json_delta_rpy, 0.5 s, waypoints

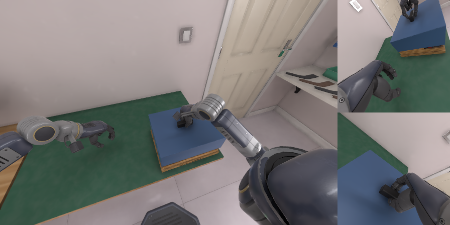R 447 -221 182, 0 1 -100, 100 -1 0, 16, tips 15 31 124, 23 61 125, 7 62 125, -10 43 56, -22 42 51. L 465 153 176, -1 -1 -100, -62 78 0, 31, tips 15 -24 124, 24 -70 125, 7 -70 126, -10 -41 66, -21 -39 60. Base. Camera 110 -25 656, 66 -21 -72, -31 -95 0

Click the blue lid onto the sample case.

{"right": {"position": {"x": -1.0, "y": -0.7, "z": -12.0}, "rotation": {"roll": 0.0, "pitch": -0.6, "yaw": -0.2}, "grip": 0.02, "thumb": {"thumb_x": 5.0, "thumb_y": 31.0, "thumb_z": -13.0}, "index": {"index_x": -2.0, "index_y": -18.0, "index_z": -7.0}, "middle": {"middle_x": -0.9, "middle_y": -13.0, "middle_z": -6.0}, "ring": {"ring_x": -0.1, "ring_y": 0.3, "ring_z": -0.2}, "little": {"little_x": 0.7, "little_y": -0.9, "little_z": 0.6}}, "left": {"position": {"x": -0.3, "y": 0.5, "z": 0.6}, "thumb": {"thumb_x": 0.1, "thumb_y": 0.6, "thumb_z": 0.0}, "index": {"index_x": 0.2, "index_y": -1.3, "index_z": -0.4}, "middle": {"middle_x": -0.4, "middle_y": -0.7, "middle_z": -0.5}, "ring": {"ring_x": 0.0, "ring_y": 0.0, "ring_z": -0.2}, "little": {"little_x": 0.2, "little_y": -0.2, "little_z": 0.1}}, "base": {"forward": 0.0, "left": -0.5, "turn_left": 0.0}}
